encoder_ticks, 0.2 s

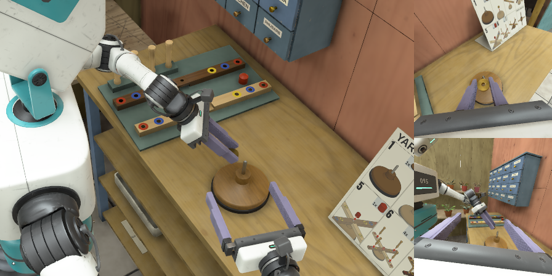R joints 20 45 2 100 -50 83 -57, 427 -189 1094, 6 100 -7, 100 -6 -7, 128. L joints 59 32 -65 122 -146 83 54, 516 41 950, 64 -27 -72, -39 -92 -1, 34. Torso joints 355. Base. Camera 49 -795 2002, 29 62 -73, 93 -36 7
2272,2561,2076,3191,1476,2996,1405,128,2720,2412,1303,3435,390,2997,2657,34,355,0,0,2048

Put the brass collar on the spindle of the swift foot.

2272,2561,2076,3191,1476,2996,1405,128,2721,2410,1303,3430,390,2995,2655,0,355,0,0,2048
